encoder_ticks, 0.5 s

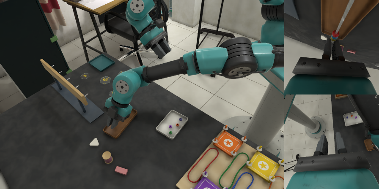R joints -5 46 75 24 82 61, 643 -135 228, -37 64 -67, 86 50 0, 26. L joints -17 86 32 -49 50 -95, 927 13 62, 48 17 -86, -64 74 -22, 8. Camera 898 520 736, -14 -67 -73, -95 30 -9
1994,2574,2896,2318,2979,2737,26,1851,3028,2412,1495,2617,962,8

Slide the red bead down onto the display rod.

1994,2574,2896,2318,2979,2737,26,1859,3077,2378,1425,2597,1002,0
